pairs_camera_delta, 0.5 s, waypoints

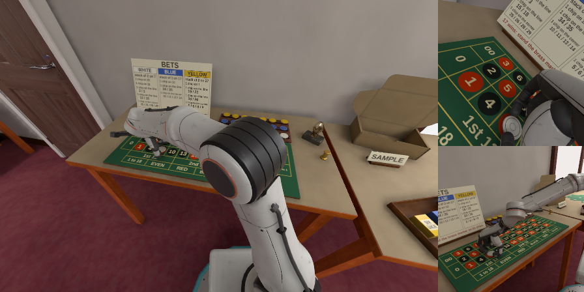R -290 19 784, -1 72 69, -11 -69 72, 19, tips 24 37 155, 25 92 157, 9 63 93, -14 59 83, -31 58 75. Base. Camera 565, 0 -73 -69

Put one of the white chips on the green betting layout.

position x=+0 y=-4 z=-4 grip=+3 thumb thumb_x=+0 thumb_y=-2 thumb_z=+0 index index_x=+0 index_y=+3 index_z=+0 middle middle_x=+0 middle_y=+0 middle_z=+0 ring ring_x=+0 ring_y=+0 ring_z=+0 little little_x=+1 little_y=+0 little_z=+0 | base forward=+0 left=+0 turn_left=+0.0
